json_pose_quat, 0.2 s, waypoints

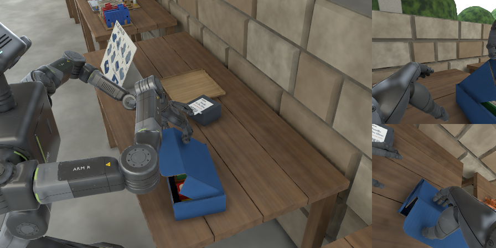R 452 102 207, -24 -1 -97, 97 5 -24, 70, tips 15 4 124, 21 90 125, 4 89 125, -13 90 121, -27 91 108. L 499 276 129, 51 -61 -61, -83 -15 -55, 96, tips 15 12 123, 21 -106 124, 4 -106 126, -12 -107 122, -28 -101 104. Base. Camera 406 -831 973, 8 79 -61, 99 -15 -6
{"right": {"position": [0.452, 0.102, 0.207], "rotation": [0.081, -0.684, -0.720, 0.086], "gripper": 0.070, "thumb": [0.015, 0.004, 0.124], "index": [0.021, 0.090, 0.125], "middle": [0.004, 0.089, 0.125], "ring": [-0.013, 0.090, 0.121], "little": [-0.027, 0.091, 0.108]}, "left": {"position": [0.499, 0.276, 0.129], "rotation": [0.025, 0.615, -0.653, 0.442], "gripper": 0.096, "thumb": [0.015, 0.012, 0.123], "index": [0.021, -0.106, 0.124], "middle": [0.004, -0.106, 0.126], "ring": [-0.012, -0.107, 0.122], "little": [-0.028, -0.101, 0.104]}, "base": [0.000, 0.000, 0.000]}

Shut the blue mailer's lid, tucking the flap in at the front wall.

{"right": {"position": [0.452, 0.101, 0.206], "gripper": 0.071, "middle": [0.004, 0.090, 0.125]}, "left": {"position": [0.520, 0.268, 0.125], "rotation": [0.008, 0.547, -0.743, 0.386], "thumb": [0.015, 0.011, 0.123], "index": [0.021, -0.106, 0.125], "little": [-0.029, -0.104, 0.102]}}
